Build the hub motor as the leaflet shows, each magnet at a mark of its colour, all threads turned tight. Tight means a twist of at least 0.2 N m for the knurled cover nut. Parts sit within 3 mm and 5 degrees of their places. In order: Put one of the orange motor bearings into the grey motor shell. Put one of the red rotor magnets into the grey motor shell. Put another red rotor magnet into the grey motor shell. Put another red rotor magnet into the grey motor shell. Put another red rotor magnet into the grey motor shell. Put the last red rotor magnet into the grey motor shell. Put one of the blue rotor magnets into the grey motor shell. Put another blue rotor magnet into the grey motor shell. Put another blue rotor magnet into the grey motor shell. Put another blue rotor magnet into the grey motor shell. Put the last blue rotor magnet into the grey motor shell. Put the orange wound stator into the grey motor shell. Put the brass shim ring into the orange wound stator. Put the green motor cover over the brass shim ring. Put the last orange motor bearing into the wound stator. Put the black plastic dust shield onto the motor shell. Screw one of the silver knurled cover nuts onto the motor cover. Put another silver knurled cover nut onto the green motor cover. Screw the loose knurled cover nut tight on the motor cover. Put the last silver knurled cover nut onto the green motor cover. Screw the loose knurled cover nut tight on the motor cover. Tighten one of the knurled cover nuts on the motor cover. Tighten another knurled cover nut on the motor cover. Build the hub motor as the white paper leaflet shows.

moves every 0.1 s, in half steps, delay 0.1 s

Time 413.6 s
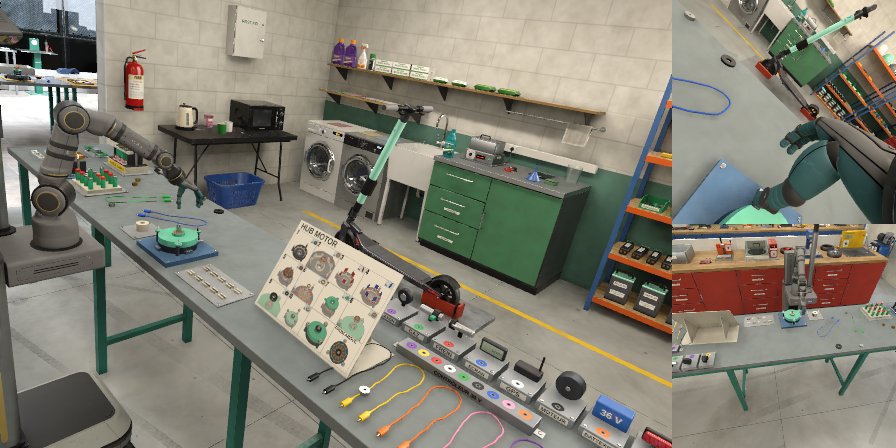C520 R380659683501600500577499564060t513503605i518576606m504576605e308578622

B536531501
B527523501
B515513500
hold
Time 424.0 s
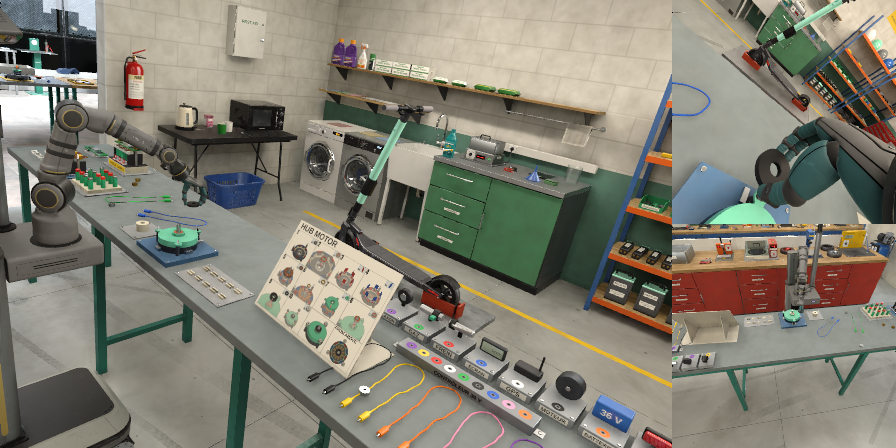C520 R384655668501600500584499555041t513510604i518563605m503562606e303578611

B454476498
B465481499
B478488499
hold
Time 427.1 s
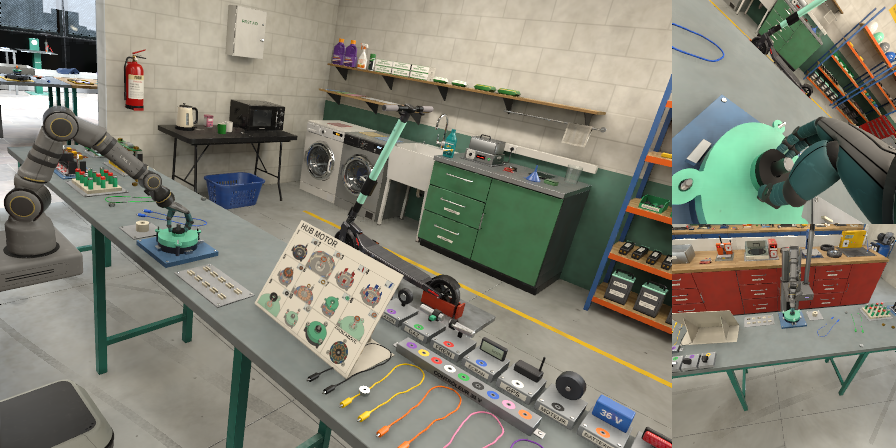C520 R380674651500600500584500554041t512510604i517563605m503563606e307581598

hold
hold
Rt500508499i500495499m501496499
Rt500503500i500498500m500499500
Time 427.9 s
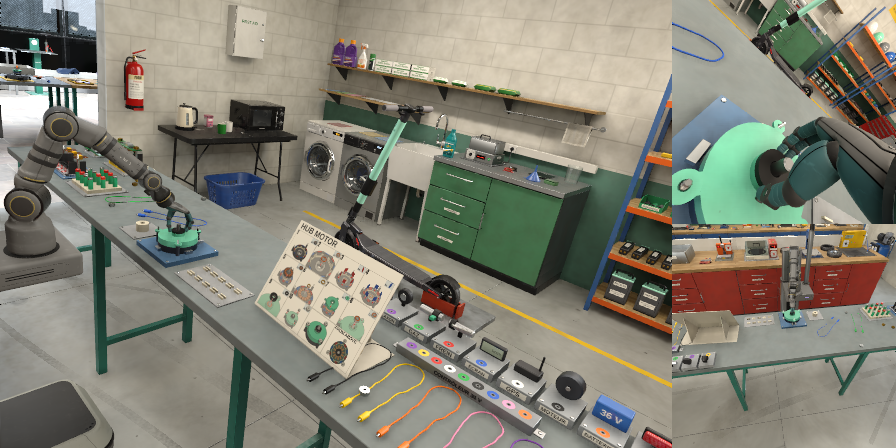C520 R380674651500600500584500554044t513508604i517565605m503564606e307581598

Rt500496500i500506500m500506500
Rt500498500i500506500m500507500
Rt500501500
hold
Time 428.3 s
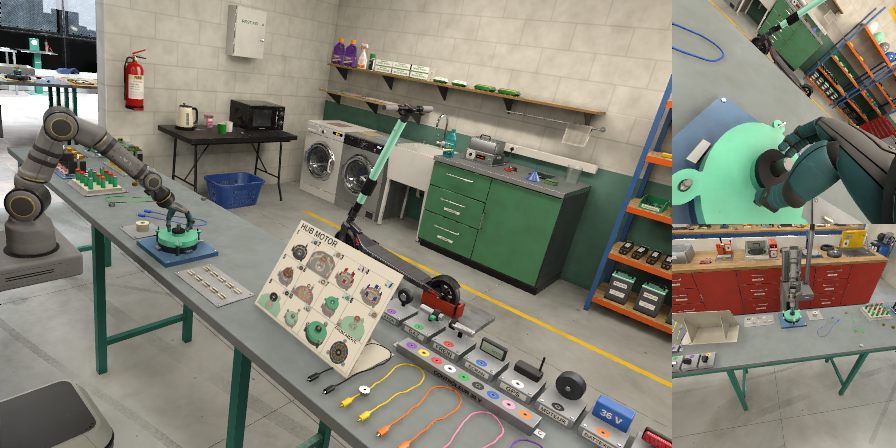C520 R380674651500600500584500554053t513505604i517571605m503571606e307581598

R500494500
R500468500
R500438500
R502416500
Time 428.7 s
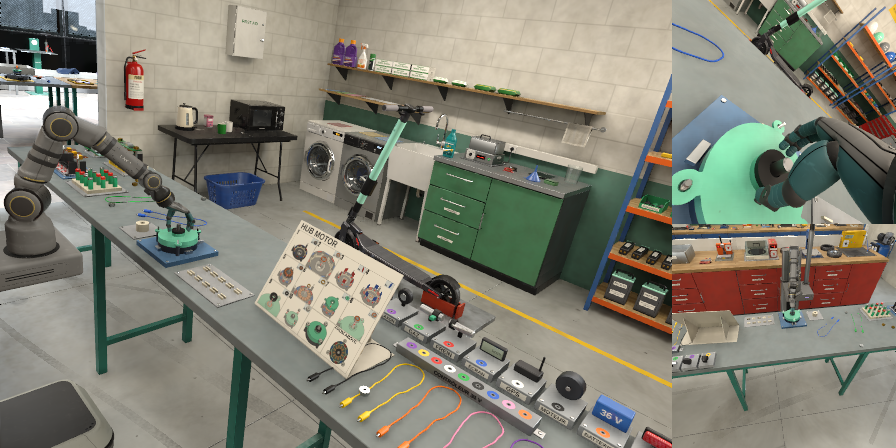C520 R380672651500600500584500554053t513507604i517571605m503572606e306581597

R500412502
R500434502
hold
hold
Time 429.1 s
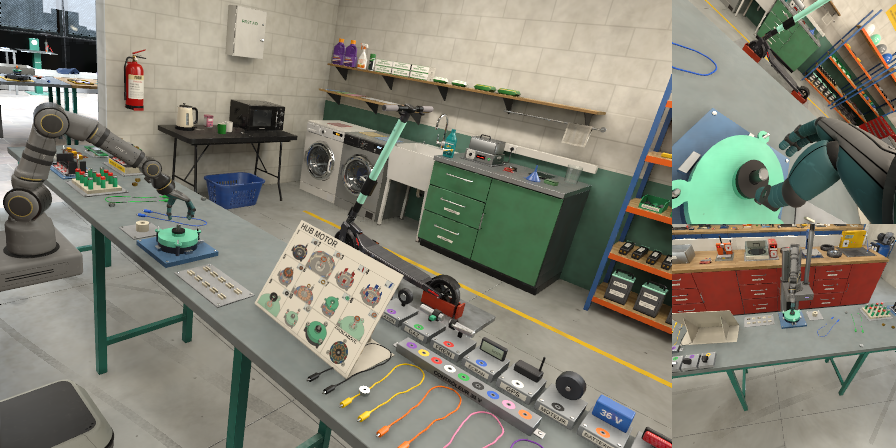C520 R380660651500600500584500554053t513507604i517571605m503572606e301579595

hold
hold
hold
Ri500501500m500499499
Rt499496501i499505501m500489496
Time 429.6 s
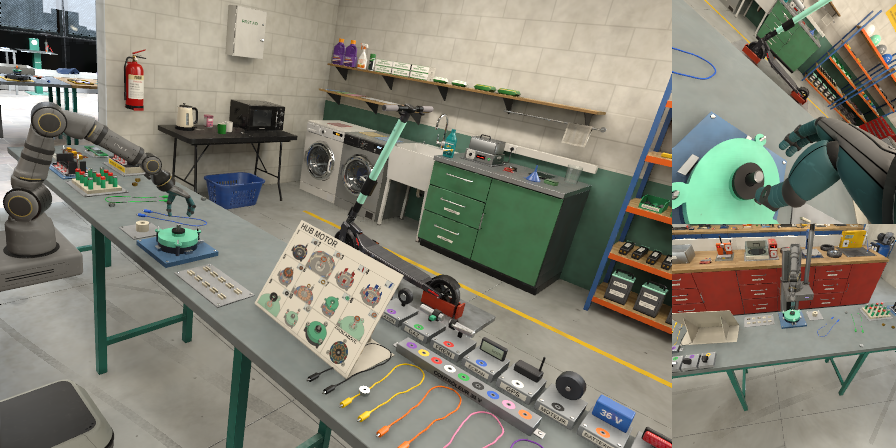C520 R380659651500600500584500554052t513507604i517572605m503572606e300579595

Rt499490500i497512500m501472482
Rt500486499i496514499m501468468
Rt501487498i497511498m501478464
Rt500491498i498506498
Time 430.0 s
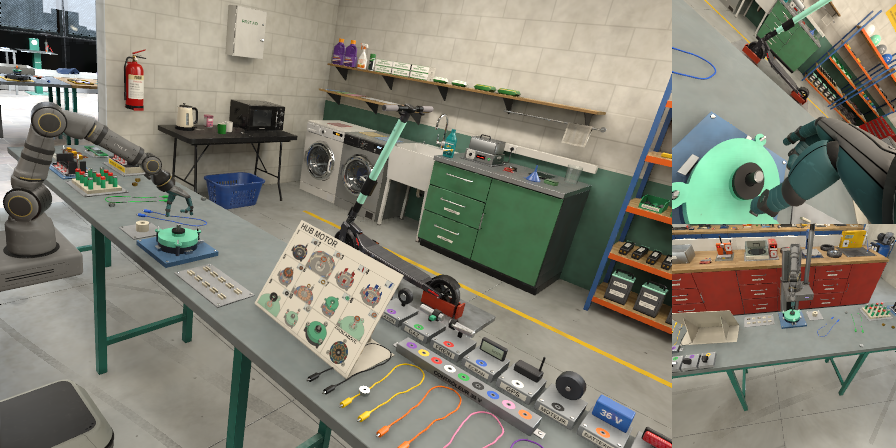C520 R380659651500600500584500554056t513494604i514587605m504538575e300579595

Rt500496499
Rm501500496
hold
Rt500502500i500499500
R488500509500496500500t500509500i500494500
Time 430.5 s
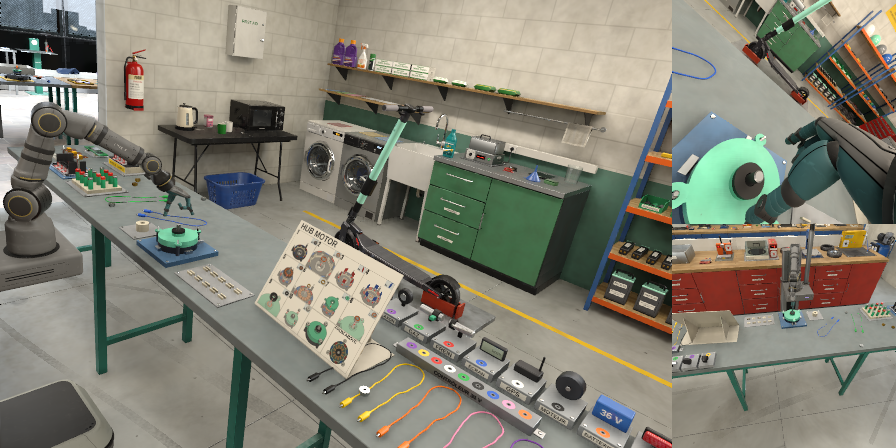C520 R380659651500600500584500554059t513490603i513586605m505537563e300579595

R469498526500490500500t500513495i500489492
R439498553500482500500t500515489i500490490
R414498576500474500500t500512488i500490487
R393500593500468500500t500511491i500491492
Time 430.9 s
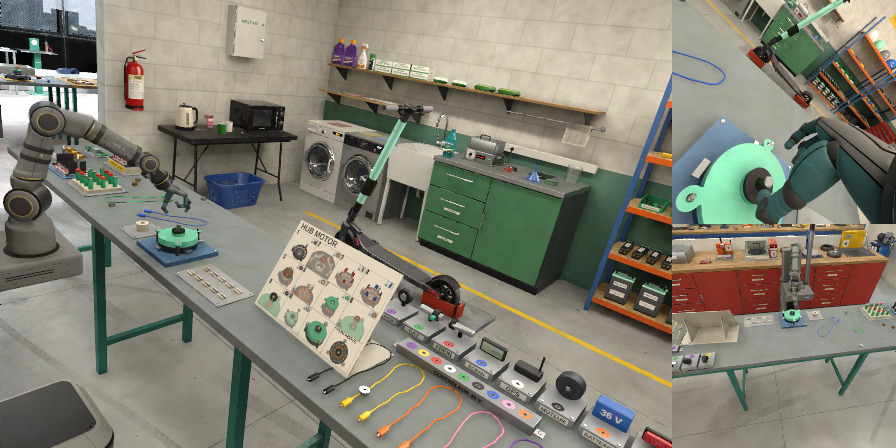C520 R373659657500600500580500560034t513507595i513571596m506537563e298578596

R383500602500464500500t500502499i500498499m500500499
R376500606500462500500t500499500i500501499
R376500606500462500500t500501499i500498499
R376500606500462500500t500506497i501494497
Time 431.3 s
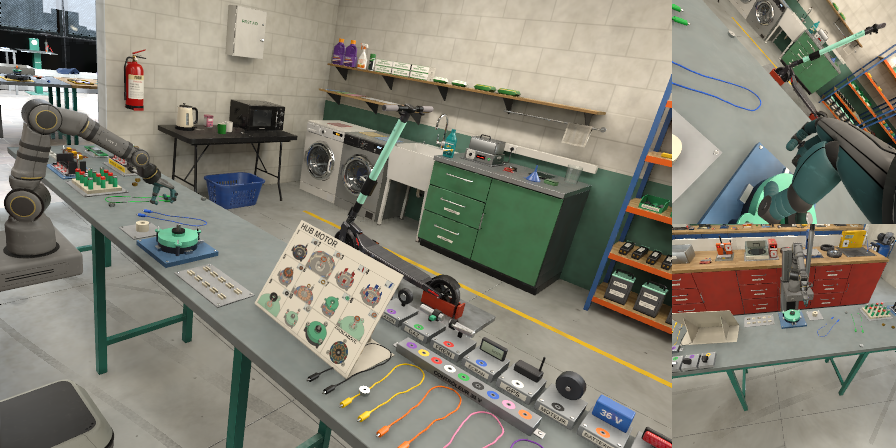C520 R355659672501600500567500574029t513510592i513568592m506537562e294578597

R376500606502464502500t500500498i500500499
R376500608502464502500t500501500i500499500
R374500608502464502500
R374500608500462500500t501501500
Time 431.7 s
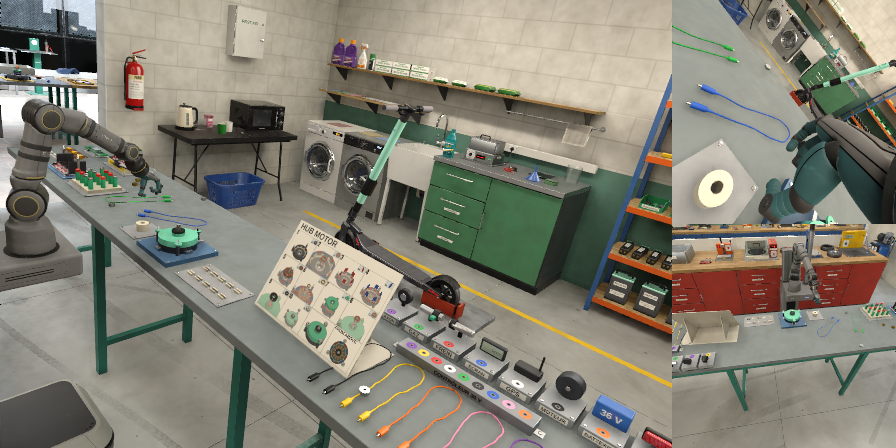C520 R336659688500600500552500585026t513513591i513565591m506537562e295578600

R374500606500462500500t500501500
R376500606500462500500
R376500606502462500500
R376500606502462500500e529530568
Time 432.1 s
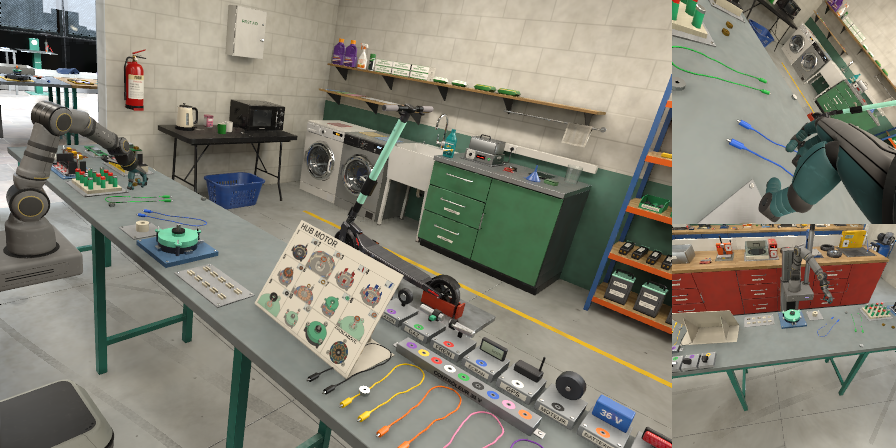C520 R318659704501600500535500594024t513514591i513564591m506537562e298581608

R376500606502464500500
R376500606500464502500
R376500606500464502500
R380514604500464502500
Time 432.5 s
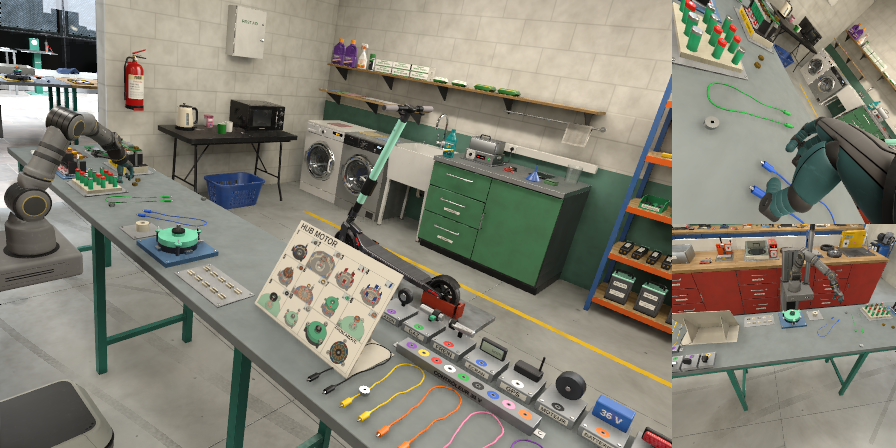C520 R299659720500600499516500599024t513514591i513564591m506537562e301587620

R385534598502466500500
R402566583502470500500
R425600564502478500500
R454612540502484500500
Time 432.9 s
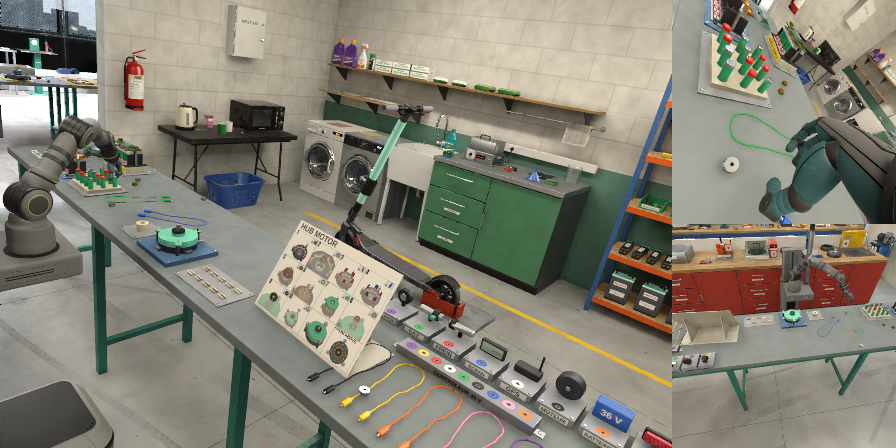C520 R283666734500600499500501600024t513514591i513564591m506537562e300597634

R477608521
R492578508
R498546500
R500520498
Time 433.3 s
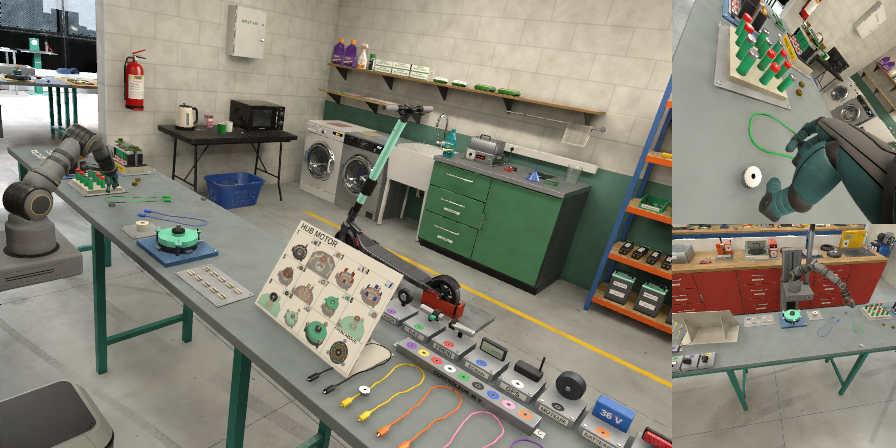C520 R279680736500600500496500600024t513514591i513564591m506537562e299603640

hold
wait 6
R502496498
hold
hold
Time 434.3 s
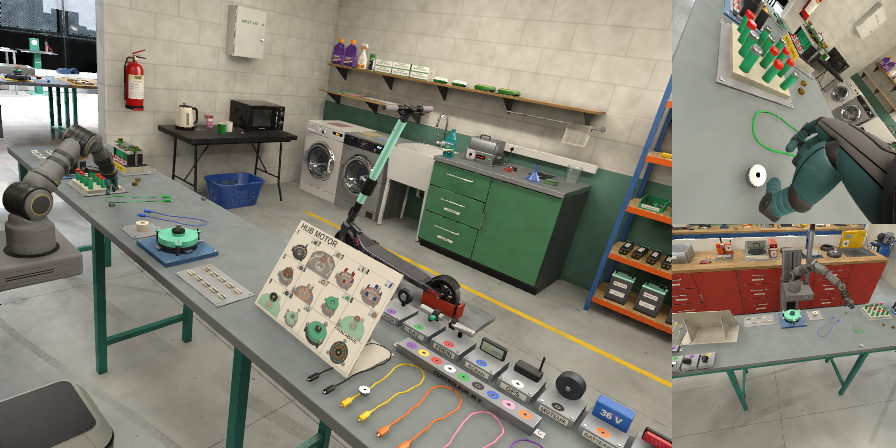C520 R279681736500600500496500600024t513514591i513564591m506537562e299603640

hold
R502502498
R504520498
R504540498
R504558498500502500500
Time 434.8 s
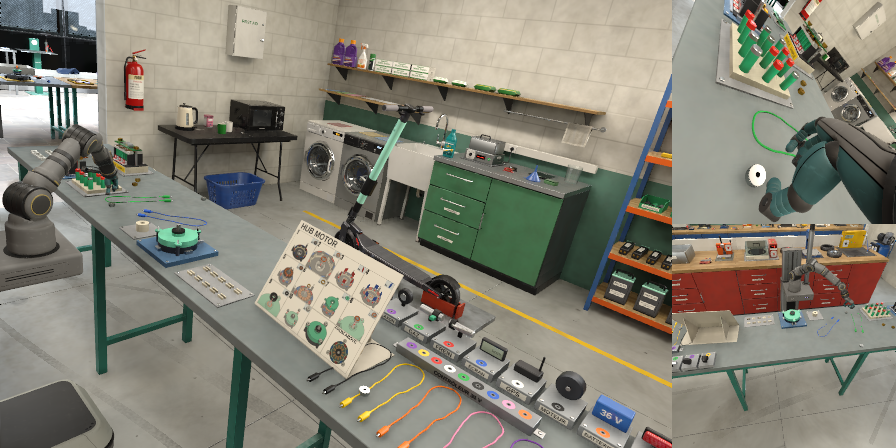C520 R280682736500600500496500600024t513514591i513564591m506537562e299603640

R504566498
R502562498
R502552498
R502534498
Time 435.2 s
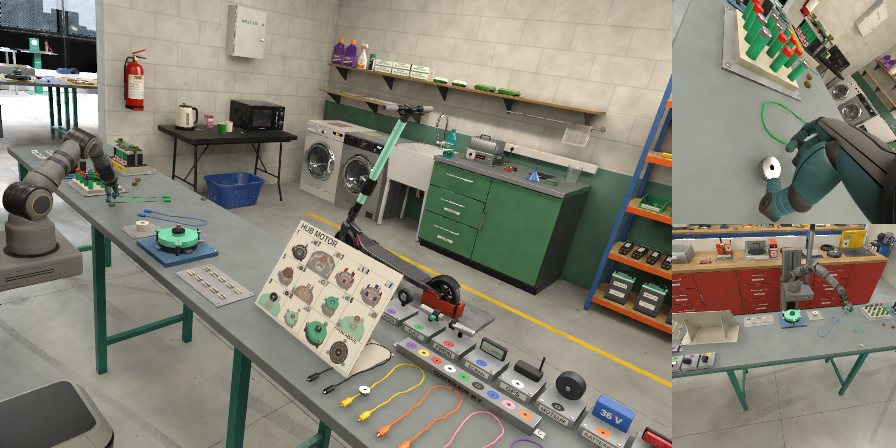C520 R280692736500600500497500600024t513514591i513564591m506537562e297607643

hold
hold
hold
hold
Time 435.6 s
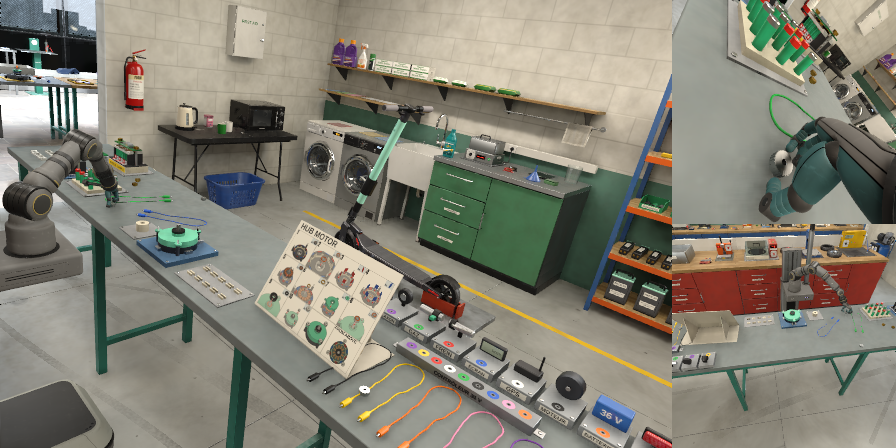C520 R280695736500600500497500600024t513514591i513564591m506537562e296608644

Rt500502500i500497500
Rt501504500i501495500
Ri501495500
Rt501503500i501495500
Rt500502500i500495500
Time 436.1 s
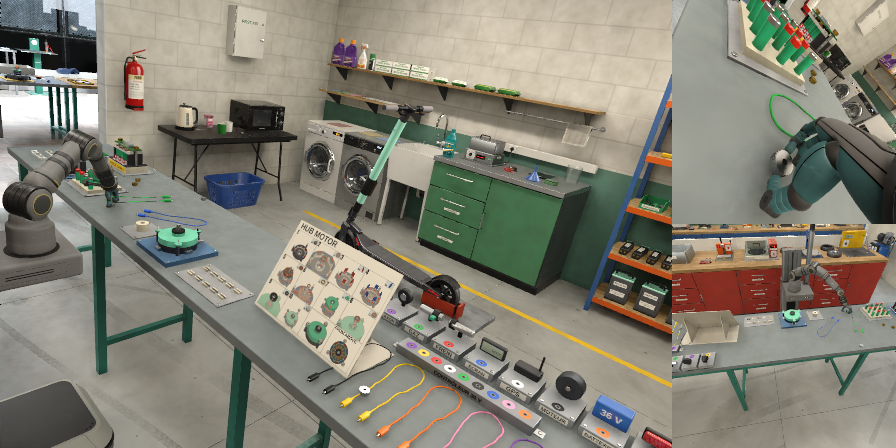C520 R280695736500600500497500600019t514517591i514560591m506537562e296608644

Rt500502500i500495500
Rt500503500i500495500
Rt501504500i501495500
Rt500501499i500499499
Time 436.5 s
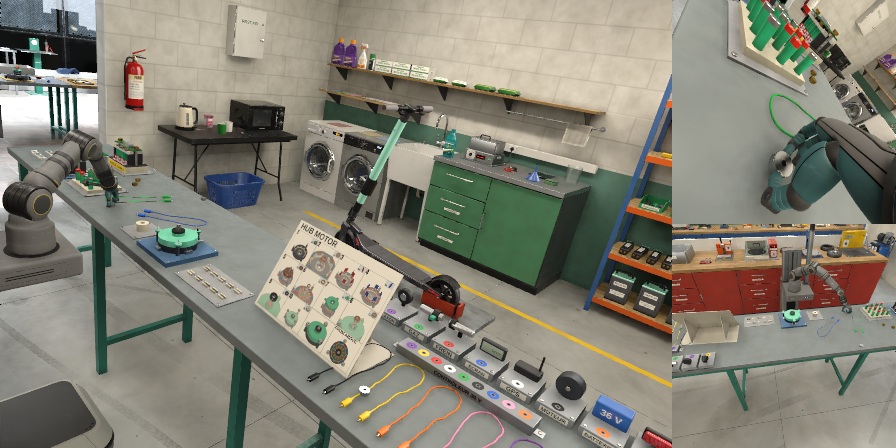C520 R280695736500600500497500600014t514519591i514555592m506537562e296608644

Rt500503498i501496498m500500499
Rt500507497i501494496m500500497
Ri501493497
Rt500507498i501491497m500500497
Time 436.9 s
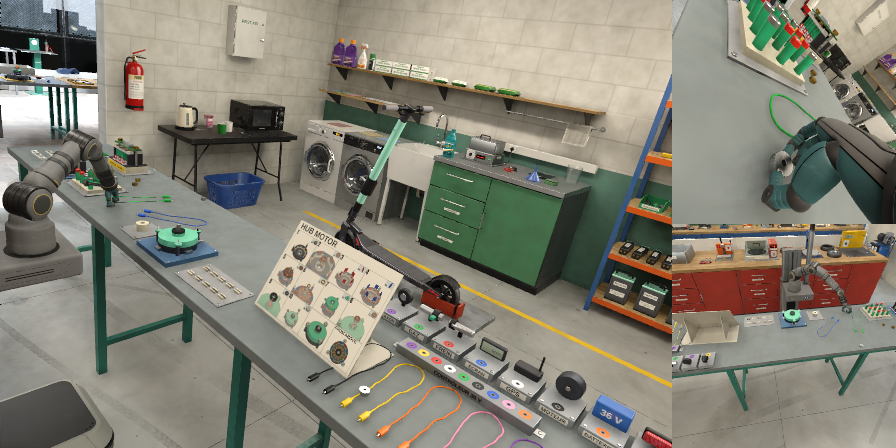C520 R280695736500600500497500600012t514521590i515554591m506537560e296608644

R502496500m500500497
R502490500
R502468500i502491496m500500497
R502438500
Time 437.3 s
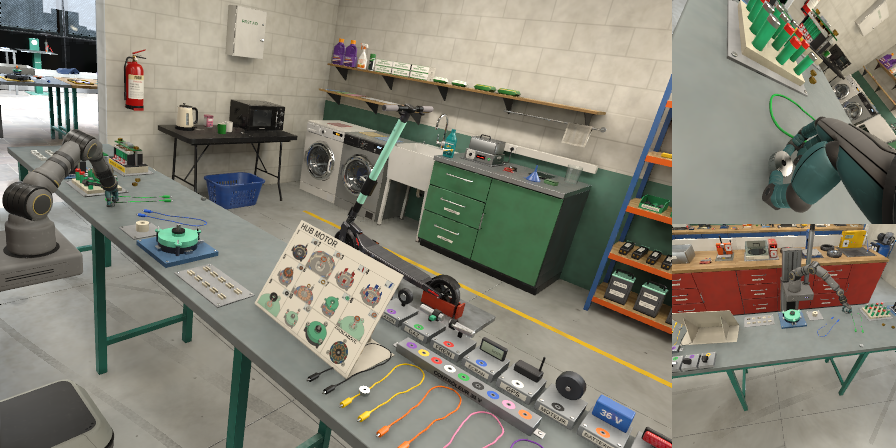C520 R280695736501600500497500600012t514521591i514554592m506537557e297607643

R500406498
R502384498m500500498
R504372496e520462463
R509370490e520460461
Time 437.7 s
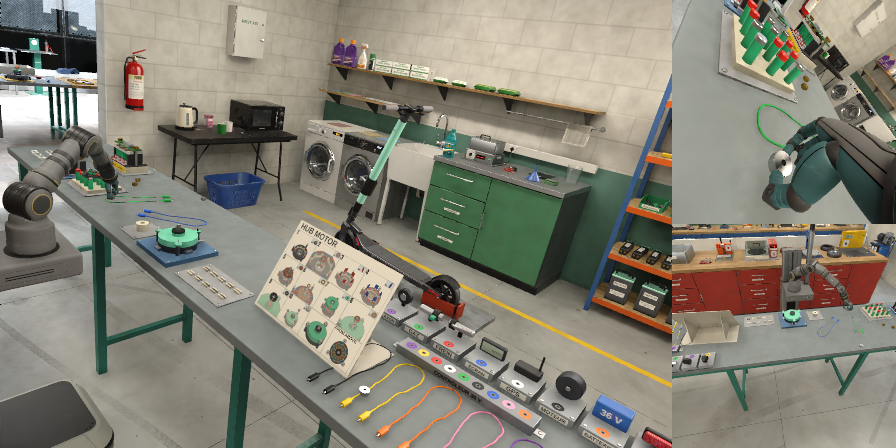C520 R280682736501600500497500600012t514521591i515554592m506537554e299602639

R528378471500504502500
R551394449500510502500
R578426420498516502500
R601456399498520500500
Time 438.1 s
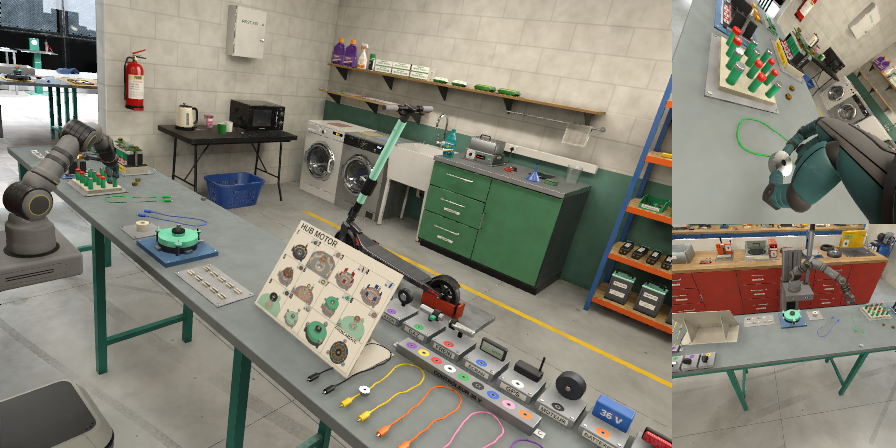C520 R284664732500600501499499600012t514521591i515554592m506537553e302594630

R614480384498522500500
R621492376500522500500
R623498374498524500500
R625502372498524500500
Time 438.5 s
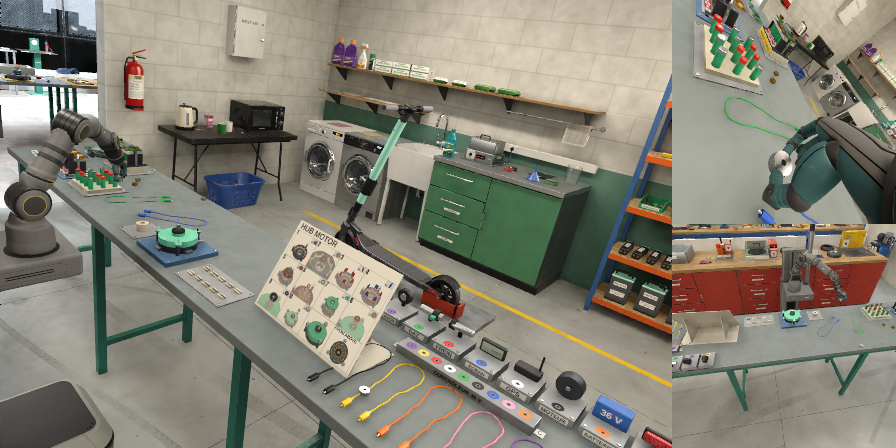C520 R300660716500600501510499599012t514521591i515554592m506537553e303584614

R625502374498524500500
R625502374498524500500
R625500374498524500500
R625500374498524500500
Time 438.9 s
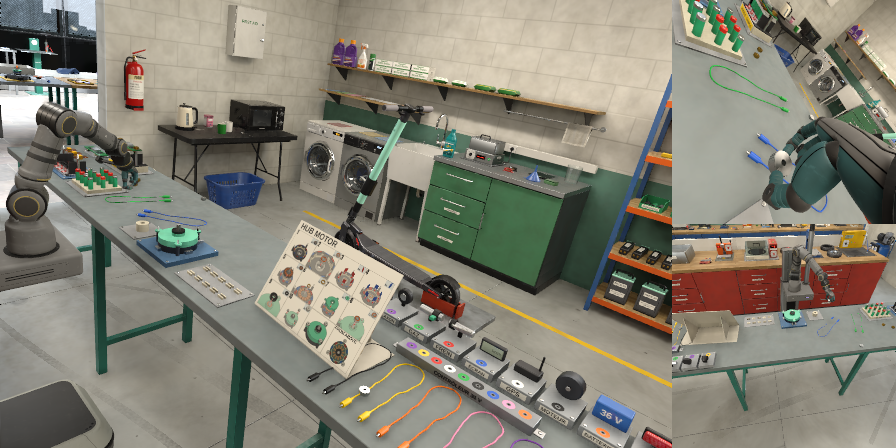C520 R319660697500600500522500598012t514521591i515554592m506537553e299579600

R625500372498524500500
R625502372500524500500
R625502374500524500500
R625500374500524500500
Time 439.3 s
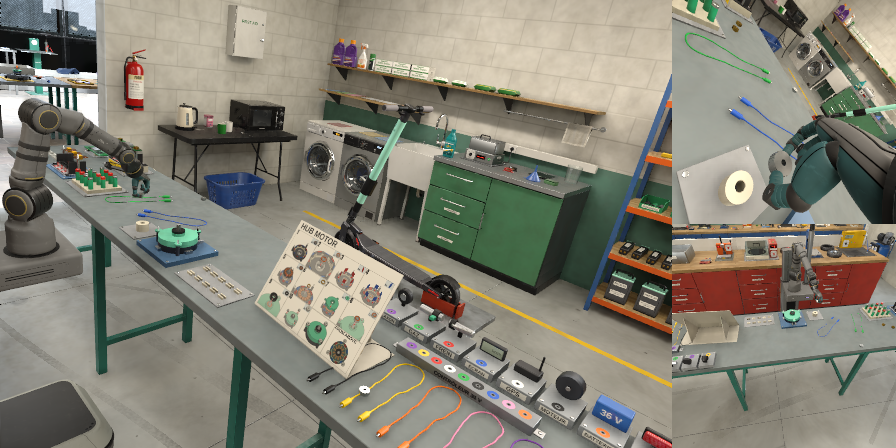C520 R335660681500600500533500595012t514521591i515554592m506537553e293577596

R623502376500524500500
R616510382500522500500
R589530408500516500500
R559546439500512500500e556506469
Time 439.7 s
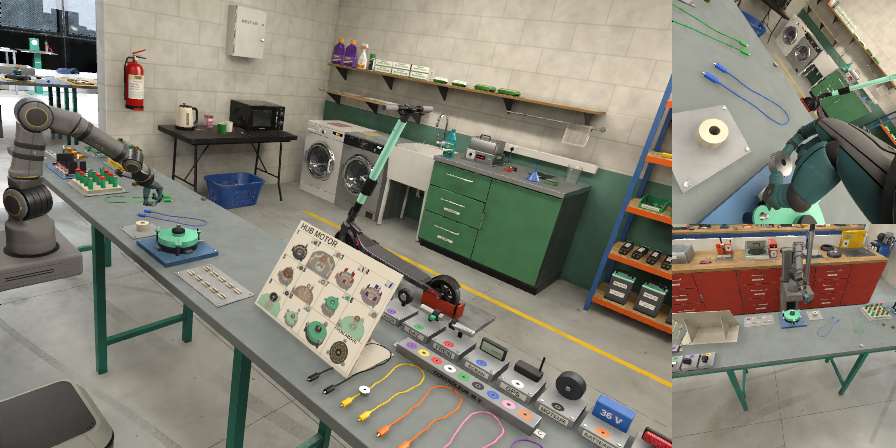C520 R355661660500600500545500589012t514521591i515554592m506537553e292577594

R530544469
hold
hold
hold
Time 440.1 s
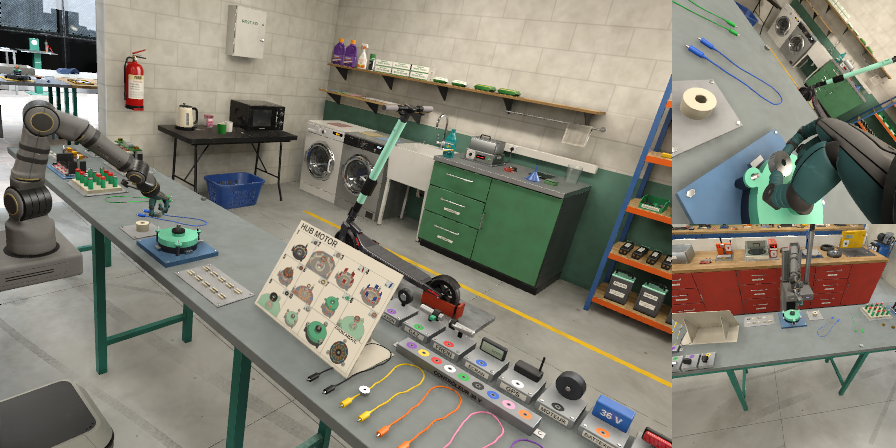C520 R360667655499600500548500587012t514521591i515554592m506537553e298578591

hold
hold
Rt501507497m500501499
R500500500
hold
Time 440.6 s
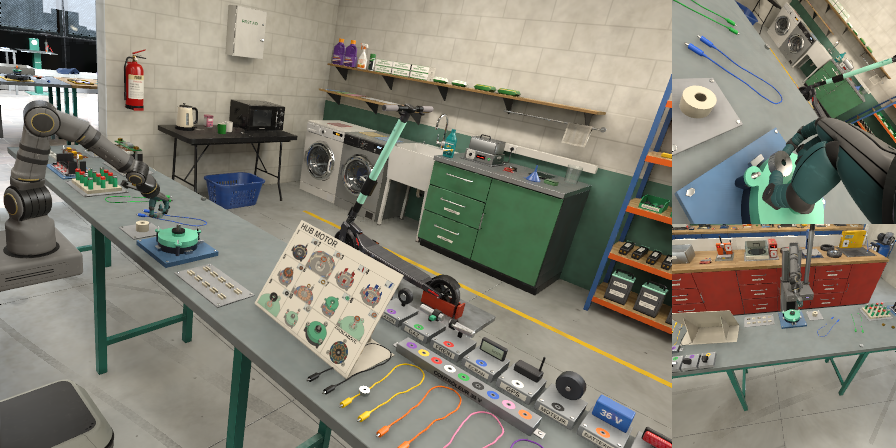C520 R360667655500600500549500587012t514521591i515554592m506538553e298578591

R500502502
hold
hold
hold
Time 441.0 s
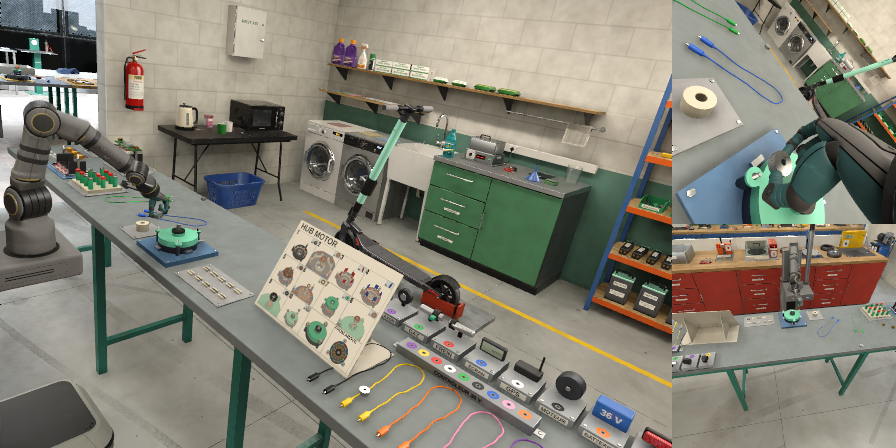C520 R360667655500600500549500587012t515521591i515554592m506538553e298578590

hold
R502518498
R502536498498498498500
R502548498
R502548500
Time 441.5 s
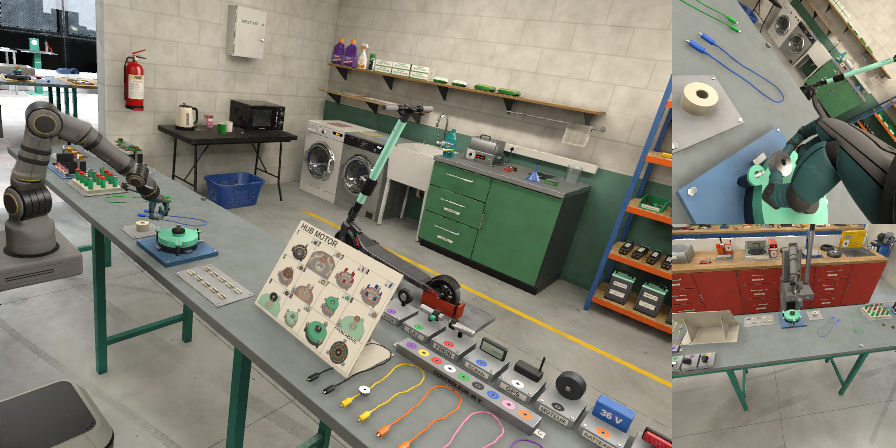C520 R360671655500600500548500588012t515521591i515554592m506538553e302579589

R502538500
R502528500
R500522500
R500518500
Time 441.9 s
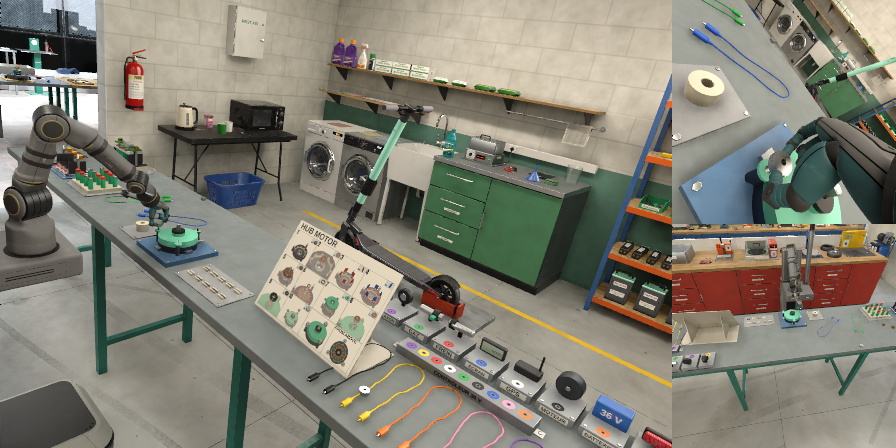C520 R360676655501600499548500588012t515521591i515554592m506538553e306580588

hold
hold
hold
hold
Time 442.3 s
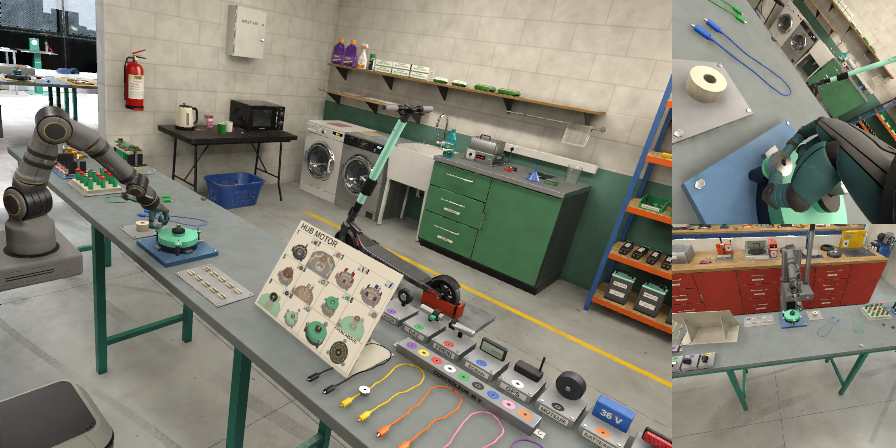C520 R360678655501600499548500588012t515521591i515554592m506538553e308581588

hold
R502500502500516500500
R502502502500530500500
R502502502500538500500
R502502502500538500500
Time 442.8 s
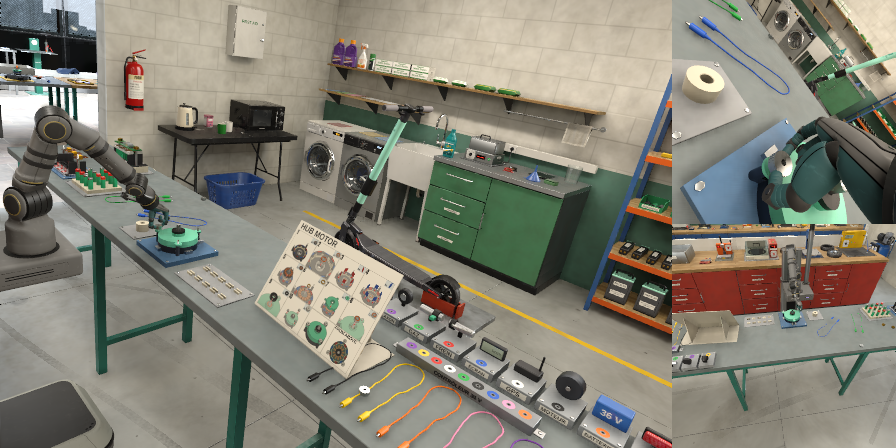C520 R360678655500600499555500584012t514521591i515554592m506538553e305580591

R502502500500534500500
R502502500500532500500
R500502500500532500500
R502502500500532500500
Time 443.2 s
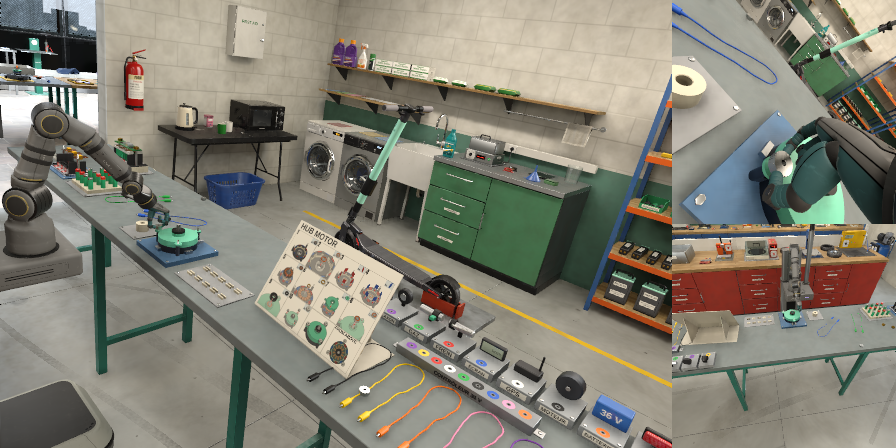C520 R360678654500600499569500573012t514521591i515554592m506538553e300579596

R500502500500532500500
R500502500500532500500
R500502500500534500500e468502534
R500500500500536500500
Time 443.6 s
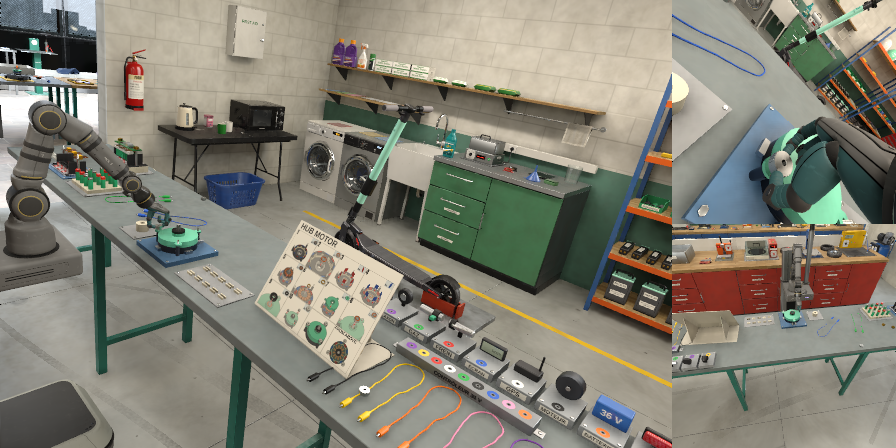C520 R360678654500600499580500561012t514521591i515554592m506538553e295579601

R502500500500540498500e470504535
R502500500500540498500
R502500500500540498500
R502500500500542498500
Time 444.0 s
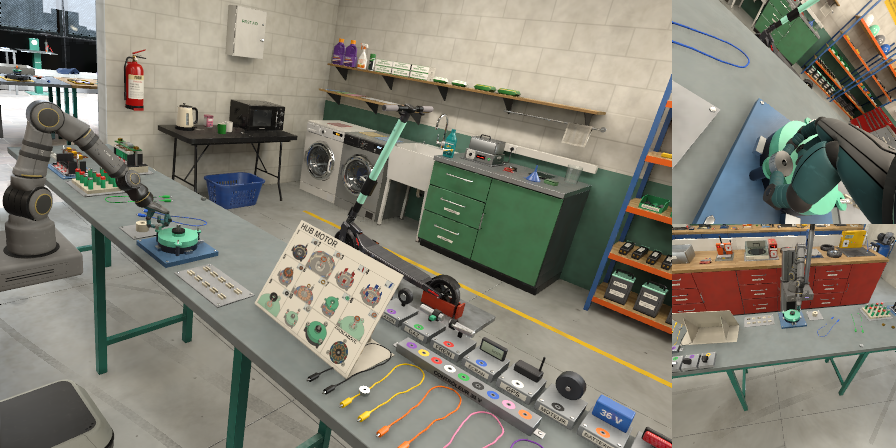C520 R360678654500600500590500544012t514522591i515555592m506538553e291579606

R502500500500552498500
R502500500500558498500
R502500500500548498500
hold
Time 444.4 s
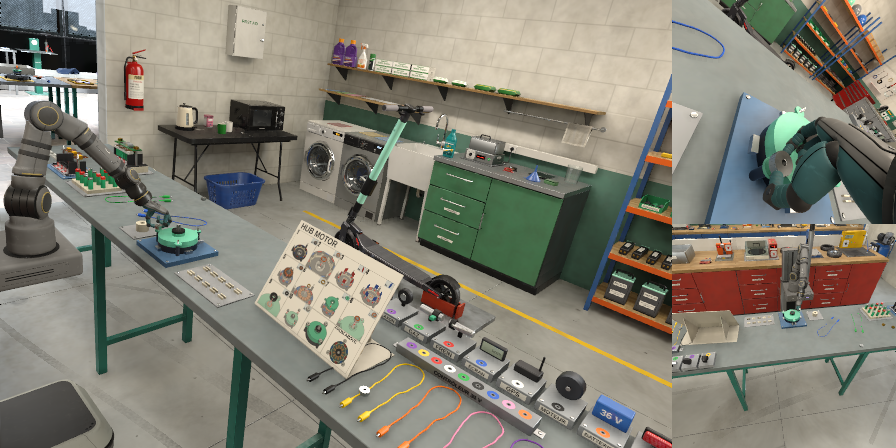C520 R360678654500600500598500520012t514522591i515555592m506538553e287580611

Rt503507497i501491496
R502500500500506500500
hold
hold
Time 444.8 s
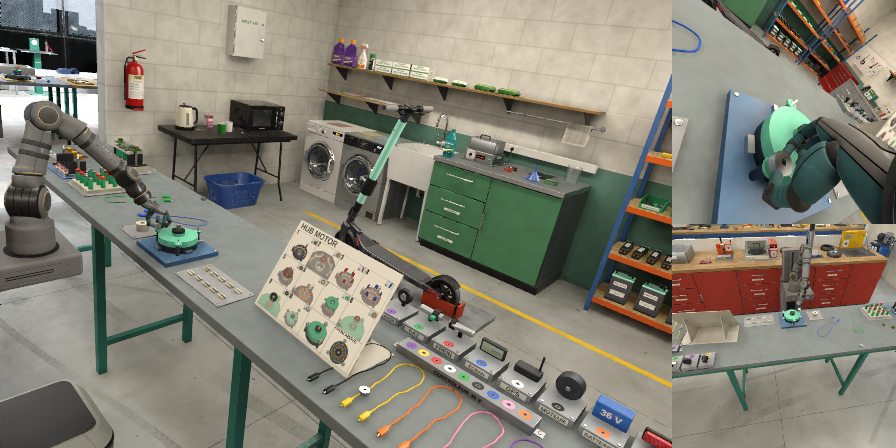C520 R360678654501600500599499511012t515522591i515555592m506538553e287581612

R498500502t501505498i501493497
R494500502t500502499i500498499
R490500503t500499500i500501500
R488502503t500498500i500501500
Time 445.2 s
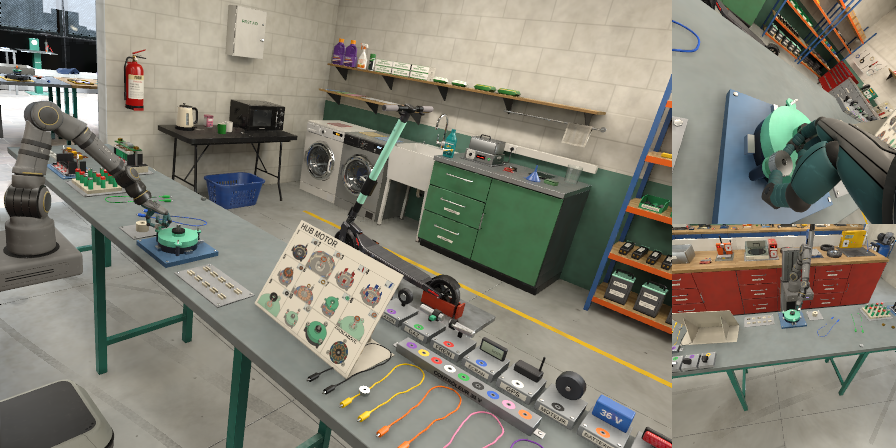C520 R360678654501600500599499511012t515522591i514556592m506538553e286581612

R486502501t500497500i500501500
R486502501t499497500i500500499
R486502501500500502500t499494500i500503499m500500501
R484502497t498490500i499508498m500499505
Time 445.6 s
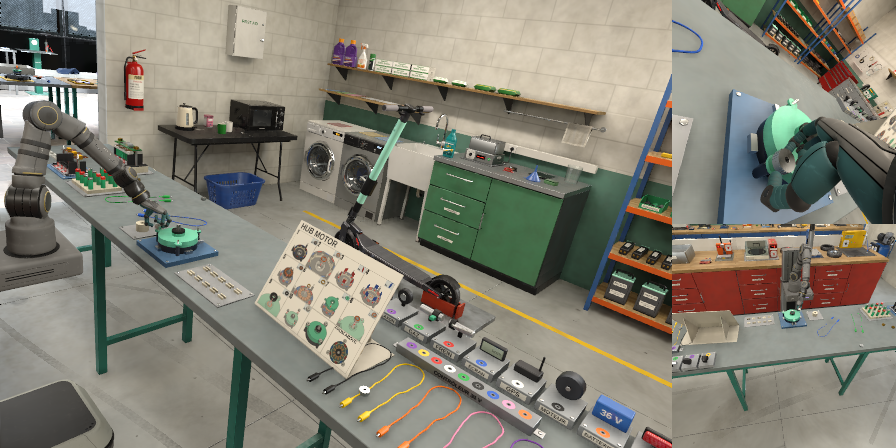C520 R358678654501600500599499510019t514519591i514562593m506538553e286580611

R479502485t499490501i499510499
R471502470i499509500m500500505
R458502468m500500505
R445502475
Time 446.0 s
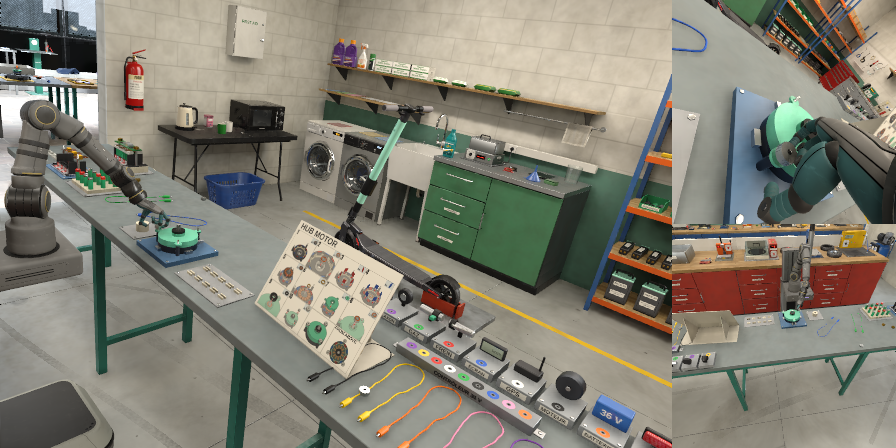C520 R355678652500600500599500511036t513508592i512575592m506537558e285579607

R440502499i501497500m500499503
R447502523i501494500
R472500543i502492501e474508529
R499500552i502493501
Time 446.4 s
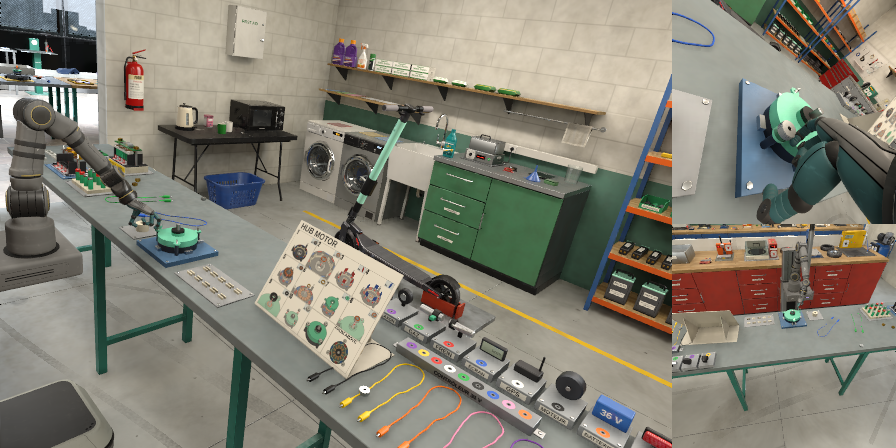C520 R347679651500600500600500509036t513508592i512576592m506536562e285578602

R530502548i501495501
R554506531
R562506501
R559508477i500505502
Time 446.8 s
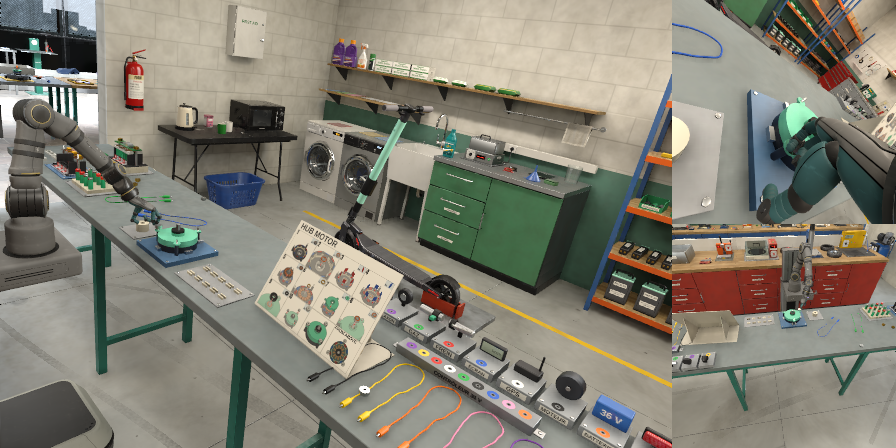C520 R350678658501600500599499511030t513508592i514564591m506536562e282580611

R544506470i499507502
Ri498506501
Ri498505501
Ri498502500
